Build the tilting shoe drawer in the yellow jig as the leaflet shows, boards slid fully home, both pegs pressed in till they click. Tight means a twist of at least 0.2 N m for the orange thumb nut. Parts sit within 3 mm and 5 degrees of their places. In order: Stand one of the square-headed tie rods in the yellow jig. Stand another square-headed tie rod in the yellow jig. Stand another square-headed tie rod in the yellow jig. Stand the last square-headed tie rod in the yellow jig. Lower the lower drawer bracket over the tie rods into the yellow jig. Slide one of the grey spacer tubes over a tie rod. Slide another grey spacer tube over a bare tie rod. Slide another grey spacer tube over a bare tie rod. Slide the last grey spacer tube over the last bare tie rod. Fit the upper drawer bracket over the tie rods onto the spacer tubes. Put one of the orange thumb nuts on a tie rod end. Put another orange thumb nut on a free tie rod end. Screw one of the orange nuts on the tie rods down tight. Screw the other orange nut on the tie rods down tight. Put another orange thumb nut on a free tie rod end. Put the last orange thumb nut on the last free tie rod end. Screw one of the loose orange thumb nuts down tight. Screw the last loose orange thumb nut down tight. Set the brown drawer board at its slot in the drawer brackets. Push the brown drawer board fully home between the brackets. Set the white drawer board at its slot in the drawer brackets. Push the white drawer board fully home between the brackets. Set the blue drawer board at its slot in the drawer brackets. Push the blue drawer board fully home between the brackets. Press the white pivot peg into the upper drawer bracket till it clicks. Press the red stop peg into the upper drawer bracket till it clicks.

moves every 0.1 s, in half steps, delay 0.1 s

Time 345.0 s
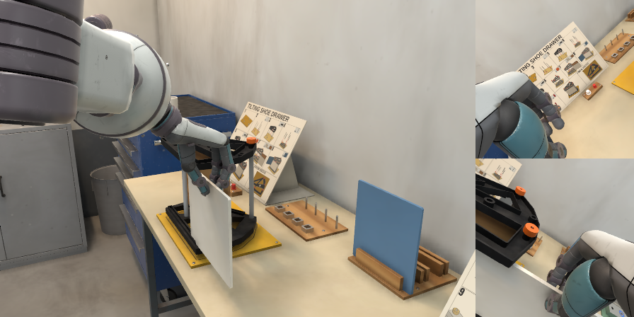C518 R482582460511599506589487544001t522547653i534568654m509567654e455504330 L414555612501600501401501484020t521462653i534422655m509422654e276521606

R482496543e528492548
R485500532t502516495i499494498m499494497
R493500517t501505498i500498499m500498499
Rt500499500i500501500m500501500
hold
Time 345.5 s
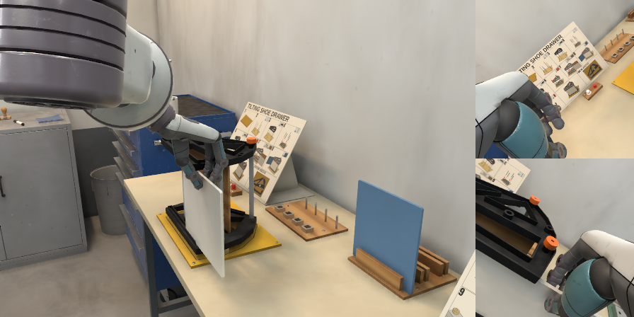C518 R479582468511599506589487543002t522546653i534568654m509568654e461504340 L414555612501600501401501484020t521462653i534422655m509422654e276521606

Ri500501500m500501500
Rt500500499i500501500m500501500
Rt500497500i500503500m500503500
Rt500493500i500507500m500508500
R500500500499500498500t500493500i500507500m500508500
Rt500496500
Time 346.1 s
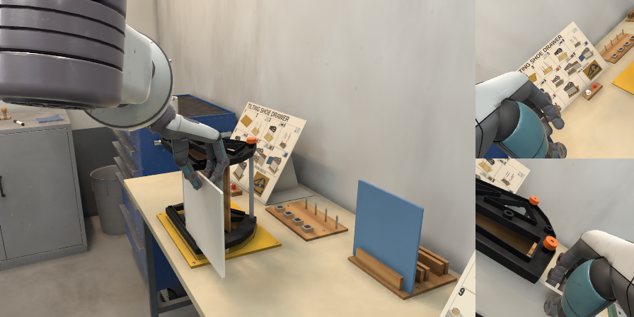C518 R479582468511599506589487544011t522542653i534573654m509573654e461504340 L414555612501600501401501484020t521462653i534422655m509422654e276521606

hold
Ri500501500
R499500498
R506500486
R513500469
R523500447
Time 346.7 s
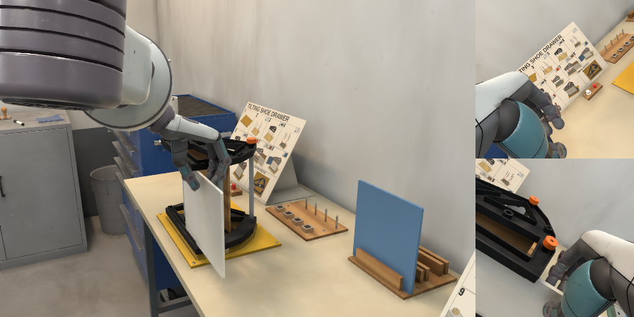C518 R479582467512599506589486544020t522537653i534578654m509578654e461504340 L414556612501600501401501484020t521462653i534422655m509422654e276521606

R529500432e456498428
R538498415e443498417
R542500405501500502500e431504408
R543510396505500503500e419516402
R538526400514502504500e414520407
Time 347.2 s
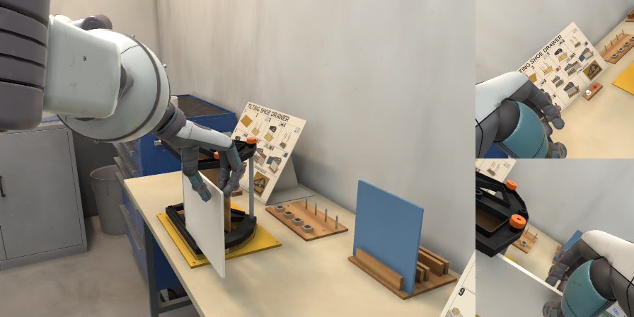C518 R487582450512599506589487544020t522537653i534578654m509578654e449504322 L414555612501600501401501484020t521462653i534422655m509422654e276521606

R522546422524502509500e418532419
R505560450533502511500e433530439
R494572468535502512500
R491574478535502512500
R493560483533502511500
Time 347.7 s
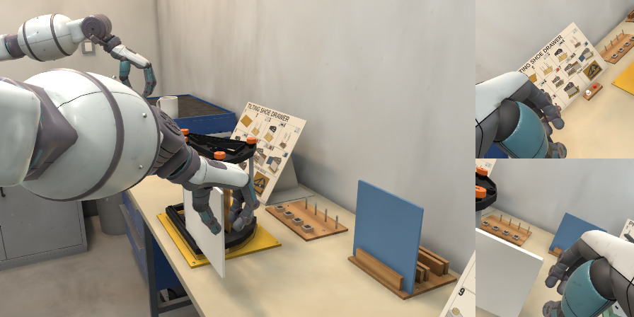C518 R492594433505597526591485540020t522538653i534578654m509578654e431511303 L414556611501600501401501484020t521462653i534422655m509422654e276521606

R493550490526502509500
R487534506519502507500
R481518527
R478506545504500501500
R476502558
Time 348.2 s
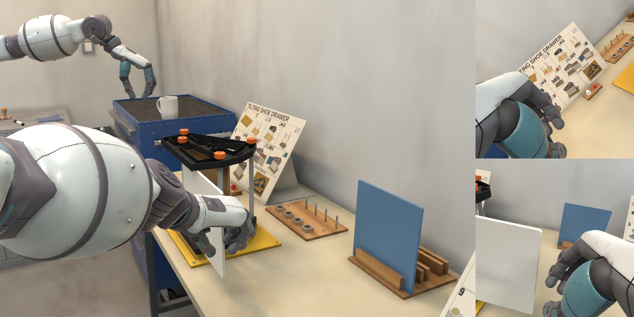C518 R488604434498590544592484535020t522538653i534578654m509578654e428515301 L414555611501600501401501484020t521462653i534422655m509422654e276521606

R471502568
R464500580e555512550
R462500585e562510558
R462498587
R463502583
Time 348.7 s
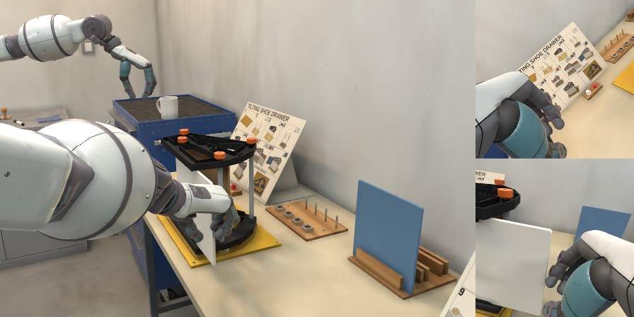C518 R481604451498589545592484535020t522538653i534578654m509578654e439518311 L414555611501600501401501484020t521462653i534422655m509422654e276521606

R467500575
R473500561
R478500545e532508540
R485500532
R489500524
